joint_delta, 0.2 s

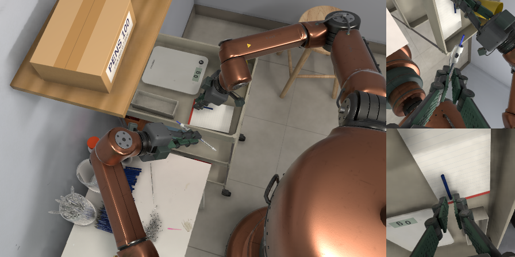R joints 10 69 -13 119 -127 72 -144, 496 -365 803, 44 1 -90, -1 100 0, 13. L joints 69 15 -49 64 -73 92 20, 457 -172 960, -57 -51 -64, -34 -56 75, 7. Torso joints 365. Camera 314 209 1976, 14 -37 -92, -96 -28 -3

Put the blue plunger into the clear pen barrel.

R500500500500500500500487 L500500500500500500500493
